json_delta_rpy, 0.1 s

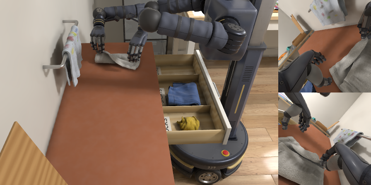R 647 -32 821, -4 45 -89, -8 89 45, 0, tips 15 38 125, 22 54 127, 7 53 127, -12 47 122, -28 49 109. L 468 28 824, 5 10 -99, -41 -91 -11, 61, tips 14 -9 124, 22 -85 126, 4 -85 126, -13 -84 121, -28 -87 109. Base. Camera 406 1213 1550, 2 -77 -63, -100 -3 0

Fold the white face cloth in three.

{"right": {"position": {"x": -0.8, "y": -1.1, "z": -0.5}}, "left": {"position": {"x": 0.6, "y": 1.5, "z": -0.3}, "rotation": {"roll": -0.6, "pitch": 0.5, "yaw": 0.3}}}
